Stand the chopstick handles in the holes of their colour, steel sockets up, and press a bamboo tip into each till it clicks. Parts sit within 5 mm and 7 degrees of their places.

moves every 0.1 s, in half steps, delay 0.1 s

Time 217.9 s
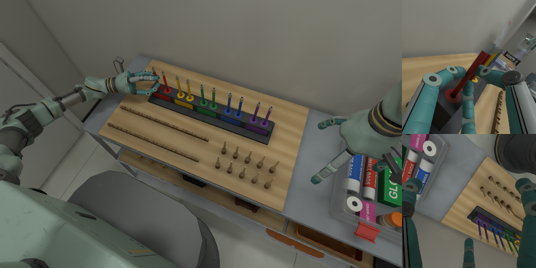C563 R572621296500600500406500534142t500418647i571541647m429541647e584580229 L449665395599497510502412453017t500518647i511492647m485490647e355643332

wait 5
L497496499
hold
hold
hold
hold
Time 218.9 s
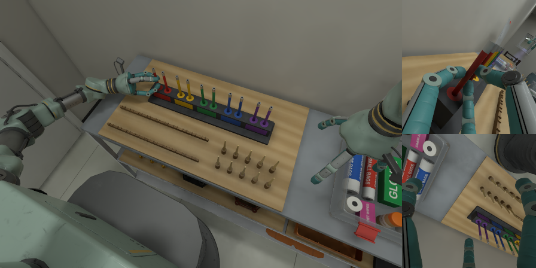C563 R572621296500600500406500534142t500418647i571541647m429541647e584580229 L448666395599497510502412453017t500518647i511492647m485490647e355643332

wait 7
R495502498500496500500t500508500i493496500m507496500 Lt500499500i497502499m500501500
R489510498500494500500t500512500i490494500m510494500 L499494498t500499500i499500500m501500500
R482518498500490500500t500511500i490494500m510494500 L499490498t500502500i501499500m499499500
R478524497500488500500t500508499i491495499m509495499 L497484497t500503500i502499500m498497500
R473532497500484500500t500506500i491495500m509495500 L478472493t500505500i503499499m496497500
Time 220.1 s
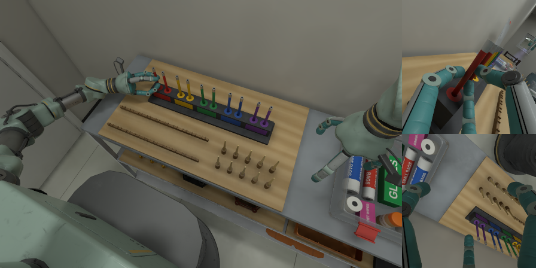C563 R570623296500600500405500530123t500430647i560535647m440535647e584580229 L448665395599497510502412453019t500519647i512491648m484490647e355643332

R467538497500480500500t500505500i491495500m509495500 L459460487496502506500t500505500i508496499m495497500
R461546497500476500500t500506500i490494500m510494500 L449448478476510521500t500503499i507497499m496499500
R456552497500476500500t500507500i490494500m510494500 L450442467455516540500m499501500
R454558497500476500500t500508500i490494500m510494500 L461444463435516551500i502500500m500501500
R456560497500478500500t500508500i490494499m510494499 L473452461425508557500t500499500
